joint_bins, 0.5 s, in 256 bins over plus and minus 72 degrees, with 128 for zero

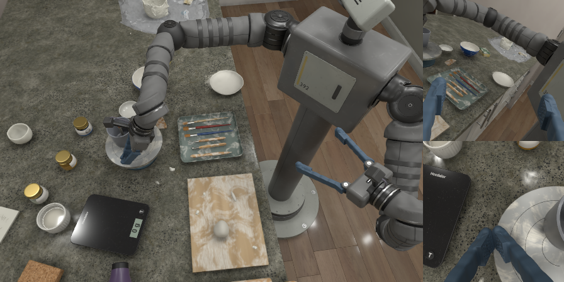R joints 92 44 -87 89 -148 103 45, 690 -316 121, 43 -22 -87, -51 -86 -3, 0. L joints 40 30 5 120 -96 119 -50, 364 143 325, -18 -95 -24, -97 13 20, 124. Camera 833 218 974, -38 -38 -84, -70 71 0

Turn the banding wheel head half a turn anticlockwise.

126 130 128 129 127 126 129 0 128 128 128 128 128 128 128 255
